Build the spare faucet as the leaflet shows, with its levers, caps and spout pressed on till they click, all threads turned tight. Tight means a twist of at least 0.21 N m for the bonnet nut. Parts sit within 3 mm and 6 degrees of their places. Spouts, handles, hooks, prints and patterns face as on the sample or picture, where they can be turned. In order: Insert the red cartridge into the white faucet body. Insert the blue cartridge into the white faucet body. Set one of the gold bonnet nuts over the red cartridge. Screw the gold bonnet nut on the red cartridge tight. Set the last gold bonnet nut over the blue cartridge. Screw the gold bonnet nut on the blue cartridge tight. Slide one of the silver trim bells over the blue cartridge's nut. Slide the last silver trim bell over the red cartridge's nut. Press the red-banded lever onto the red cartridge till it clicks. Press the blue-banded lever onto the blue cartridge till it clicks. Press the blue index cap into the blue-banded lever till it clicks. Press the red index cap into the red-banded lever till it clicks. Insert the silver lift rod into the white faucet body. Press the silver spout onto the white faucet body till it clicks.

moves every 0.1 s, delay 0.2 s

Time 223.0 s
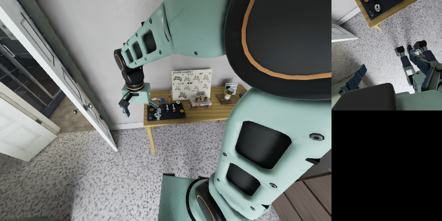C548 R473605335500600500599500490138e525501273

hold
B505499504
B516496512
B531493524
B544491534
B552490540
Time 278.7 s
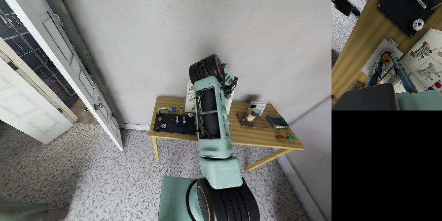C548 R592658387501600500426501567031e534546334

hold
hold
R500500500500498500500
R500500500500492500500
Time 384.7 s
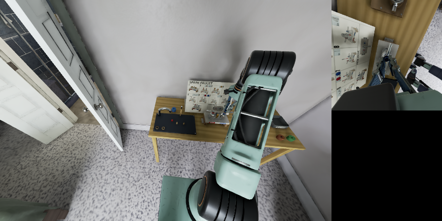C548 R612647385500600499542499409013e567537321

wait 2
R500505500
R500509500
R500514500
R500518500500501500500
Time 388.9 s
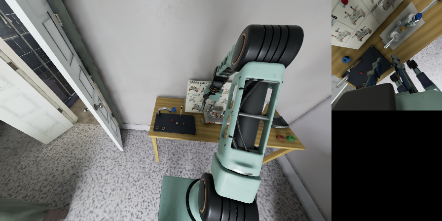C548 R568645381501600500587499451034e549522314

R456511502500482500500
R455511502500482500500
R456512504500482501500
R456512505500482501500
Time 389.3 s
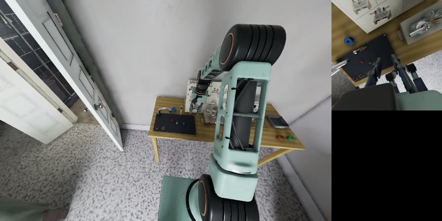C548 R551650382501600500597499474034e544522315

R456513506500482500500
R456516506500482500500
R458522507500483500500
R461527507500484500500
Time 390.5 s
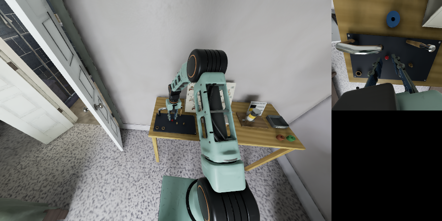C548 R515673387500600500597500525034e529538329

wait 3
R501505500
R501511500
R500513500
R500510500
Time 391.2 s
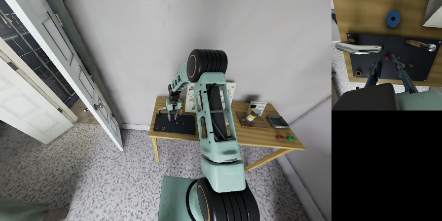C548 R515673387500600500597500525034e529539329

R500505500
hold
hold
R500500500500500500472
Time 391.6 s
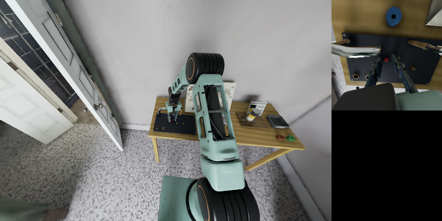C548 R515678387500600500597500525034e529541331

hold
hold
hold
hold
hold
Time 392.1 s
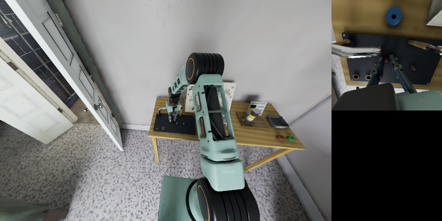C548 R515678387500600500597500525013e529541331

hold
hold
R501493500
R503485500500499500500
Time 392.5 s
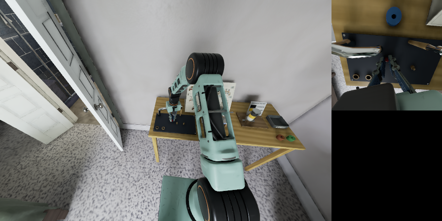C548 R515678387500600500597500525013e529541331

R513475500500496500500
R524469500500494500500
R535467500500491500500
R542470500499489500500
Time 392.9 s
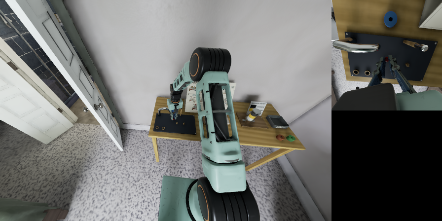C548 R519670387501600501596499528013e531537328

R546474501499488500500
R548476501500488500500
R548478500500488500500
R549479501500487499500
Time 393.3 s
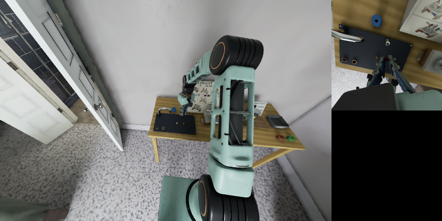C548 R537657387500600500590500544013e543529322

R549480501500487499500
R549479501500487500500
R550479500500487500500
R549481500500487500500
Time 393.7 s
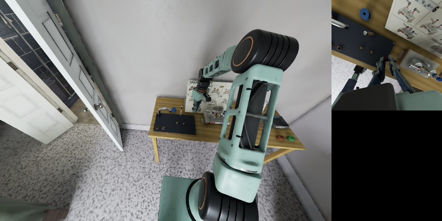C548 R559647387501600500579499561013e555526317

R549484501500487500500
R548489501500488499500
R541500500500490499500
R530510500500492500500
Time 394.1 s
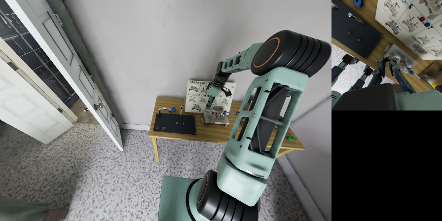C548 R581639387500600500566500575013e566526312

R517514501500495500500
R506512501
R500506500
hold
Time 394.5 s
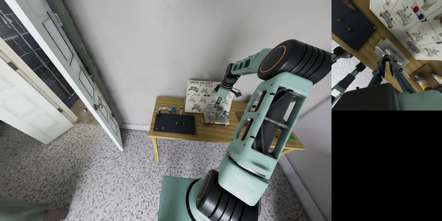C548 R592643387500600500558500582013e573530313

hold
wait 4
R500503500500500499500
R500505500
R500507500
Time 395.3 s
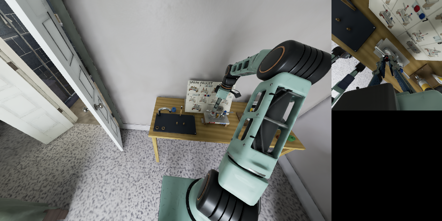C548 R592644387500600500558500581013e573531313

R501507499
R500507499
R500505500
hold
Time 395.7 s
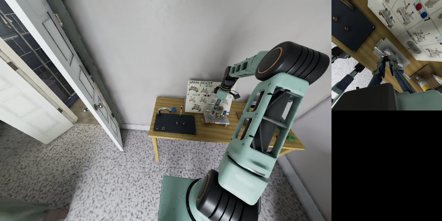C548 R592647387501600500558499582013e573531314

hold
R500505500
R500509500
R500514500
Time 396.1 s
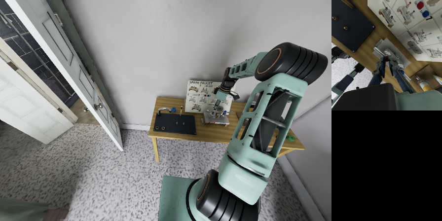C548 R592648387501600500558499582013e573532315

R500518500
R501522500
R501525500
hold
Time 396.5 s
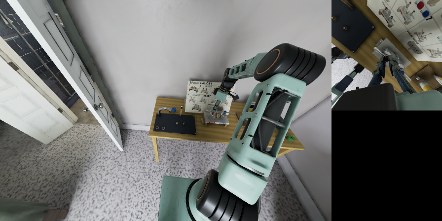C548 R592648388501600501558499581013e574532316

R501503503
hold
hold
hold
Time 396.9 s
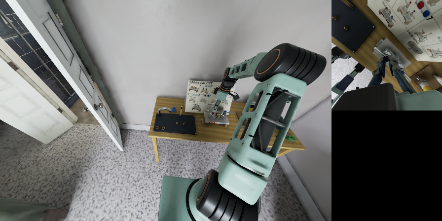C548 R592648387501600499558500581013e573532315

hold
hold
R501503502
R501502501
R500501501
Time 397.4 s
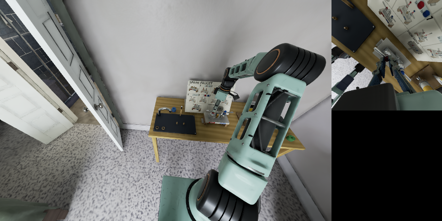C548 R592648387501600499558500581013e573533315

R500500500
hold
R500499500
hold
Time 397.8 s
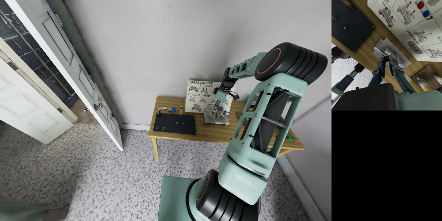C548 R592648387501600500558499581013e573532314

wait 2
R500499500500500500517
hold
R500499500
hold
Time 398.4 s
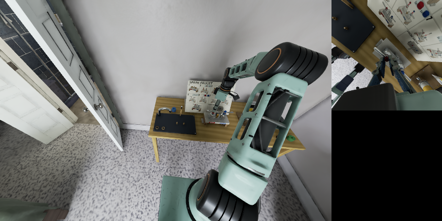C548 R592648387501600500558499581024e573532314

hold
hold
R498495500
R494489501500502500500
R481485504500505500500
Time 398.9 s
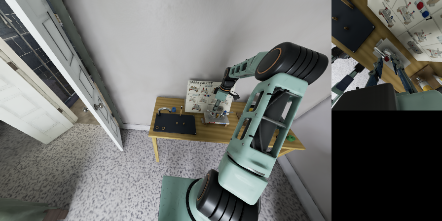C548 R592648387501600500558499581030e573532314

R468485508500508500500
R458489510500510500500
R453493511500512500500
R450497512500513500500
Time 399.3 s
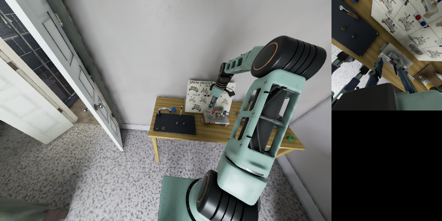C548 R579641390501600500567499574030e566528314

R450499512500513500500
R451500511500512501500
R450501511500512501500
R452503512500512500500
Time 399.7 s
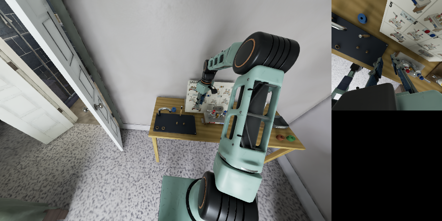C548 R560640395501600500579499562030e557527317

R454506511500512500500
R461511509500510501500
R472513507500507501500
R485513504500504500500
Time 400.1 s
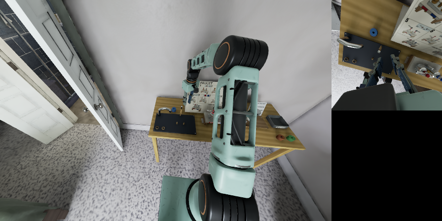C548 R539642400501600500588499547030e546529322

R493510501501502500500
R498506500
hold
hold
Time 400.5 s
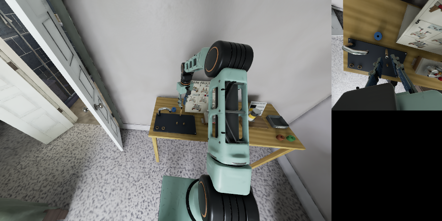C548 R533647401501600501591499541030e541533325

hold
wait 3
R500504500499500500500
R500508500
R500512500
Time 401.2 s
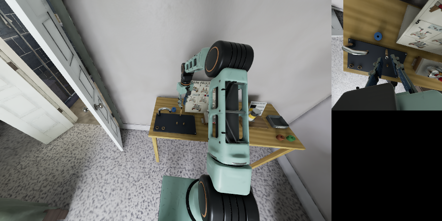C548 R533647401501600501591499542030e541533325

R500513500
R500512500
R500508500
hold
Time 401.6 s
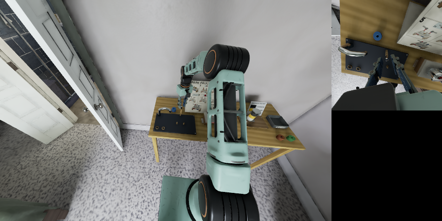C548 R533652401501600500591499542030e541535327

hold
R500500500500500500470
hold
hold
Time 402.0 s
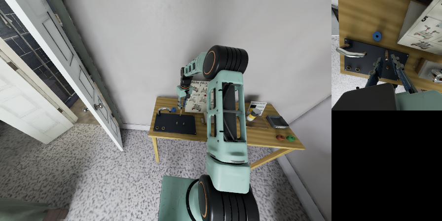C548 R533654401501600500591499542030e541536328

hold
hold
hold
hold
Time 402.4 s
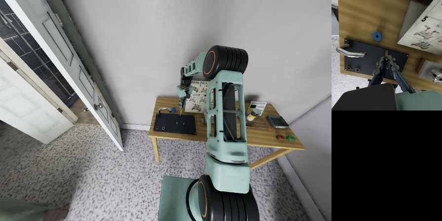C548 R533654401501600500591499542010e541536328

hold
R500493500
R500485500
R500474500
R500465500
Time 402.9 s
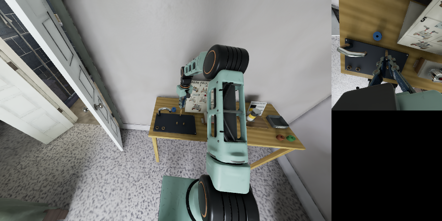C548 R533652401501600500591499542010e541536327

R500461500
R502462500
R509466499499502500500
R519471498500505500500
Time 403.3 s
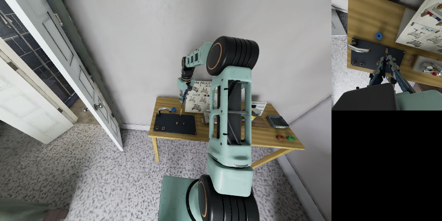C548 R533635401501600500591499542010e541528321

R533479496500508501500
R546485495500510500500
R553492494500511500500
R554496494499511500500
